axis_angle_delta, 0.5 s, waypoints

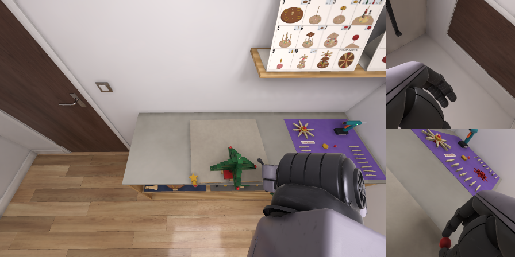R -87 -542 72, 0 0 -100, -67 -75 0, 5, tips 14 32 124, 22 60 126, 5 44 69, -12 41 61, -27 38 56. L 478 295 495, 69 8 -72, -73 12 -67, 42, tips 15 -18 124, 23 -76 125, 5 -75 125, -13 -76 122, -34 -76 109. Base. Head -60 58. Camera 194 -60 1045, 27 -46 -84, -87 -50 0

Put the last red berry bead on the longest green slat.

right position: 1.3 6.4 0.6; rotation: 0.59 0.31 0.74 32.8; gripper: 0.0; thumb: 0.2 0.3 -0.1; index: 0.0 -0.3 -0.1; middle: 0.0 0.0 0.0; ring: 0.0 0.0 0.1; little: 0.0 0.0 0.0
left position: 0.0 0.0 0.0; gripper: 4.2; thumb: 0.0 0.0 0.0; index: 0.0 0.0 0.0; middle: 0.0 0.1 0.0; ring: 0.0 0.0 0.0; little: 0.0 0.0 0.0
base: 0.0 0.0 0.0
